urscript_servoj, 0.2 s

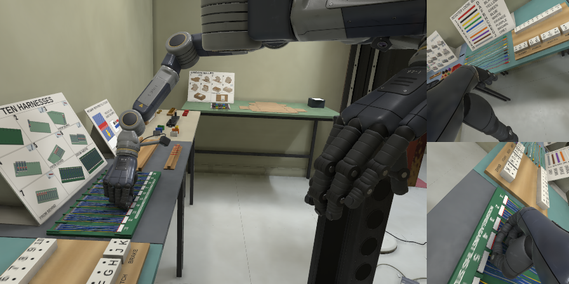R joints 32 74 -132 59 -24 27 93, 527 -145 2, 0 0 -100, 36 93 0, 0, tips 17 40 107, 19 52 108, 6 43 74, -10 40 66, -21 39 59. L joints -5 85 90 131 -54 -113 -118, 302 380 274, 0 0 -100, -100 0 0, 96, tips 15 12 123, 21 -106 124, 4 -106 125, -13 -107 122, -28 -104 102. Torso joints 653. Base. Camera 559 603 411, -33 -90 -28, -94 33 4
servoj([0.5603, 1.2997, -2.3125, 1.0268, -0.4261, 0.4701, 1.6210]) # right
rq_move(255) # right
set_thumb([0.017, 0.040, 0.107]) # right
set_index([0.019, 0.052, 0.108]) # right
set_middle([0.006, 0.043, 0.074]) # right
set_ring([-0.010, 0.040, 0.066]) # right
set_little([-0.021, 0.039, 0.059]) # right
servoj([-0.0890, 1.4899, 1.5662, 2.2827, -0.9498, -1.9761, -2.0584]) # left
rq_move(0) # left
set_thumb([0.015, 0.012, 0.123]) # left
set_index([0.021, -0.106, 0.124]) # left
set_middle([0.004, -0.106, 0.125]) # left
set_ring([-0.013, -0.107, 0.122]) # left
set_little([-0.028, -0.104, 0.102]) # left
set_torso([0.653])
set_base([0.000, 0.000, 0.0000])

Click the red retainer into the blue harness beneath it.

servoj([0.5650, 1.3012, -2.3168, 1.0386, -0.4278, 0.4628, 1.6220]) # right
set_thumb([0.018, 0.042, 0.105]) # right
set_index([0.019, 0.049, 0.107]) # right
set_ring([-0.010, 0.041, 0.065]) # right
servoj([-0.0894, 1.4902, 1.5654, 2.2828, -0.9504, -1.9763, -2.0580]) # left
